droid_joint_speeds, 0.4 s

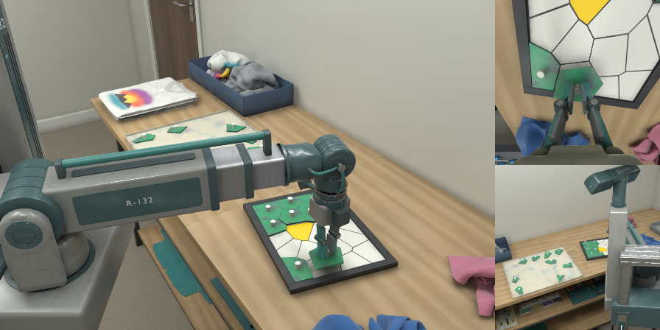R joints -14 91 47 46 0 -91 -108, 587 131 60, 0 0 -100, 85 52 0, 12. Torso joints 588. Base. Camera 452 -683 743, -3 87 -50, 100 2 -3

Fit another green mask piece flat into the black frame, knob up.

[0.00, -0.06, -0.002, -0.002, 0.00, 0.06, 0.00, 1.00, 0.000, 0.000, 0.000, 0.000]
